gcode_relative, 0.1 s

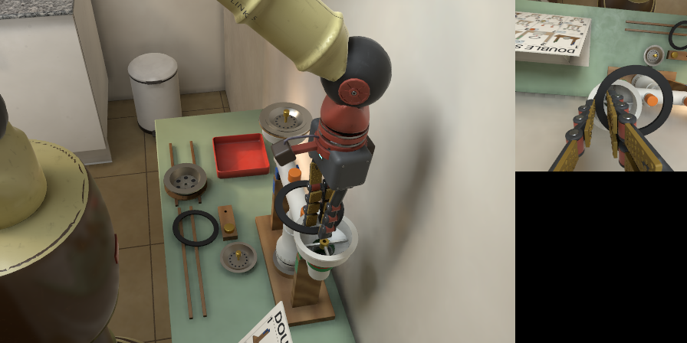R 559 -200 392, -3 1 -100, -13 99 1, 17. Camera 351 -675 1011, 15 69 -71, 98 -19 2

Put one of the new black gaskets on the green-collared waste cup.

G91 G1 X7.8 Y-5.8 Z-8.0 A0.0 B0.3 C-0.1 S0.0
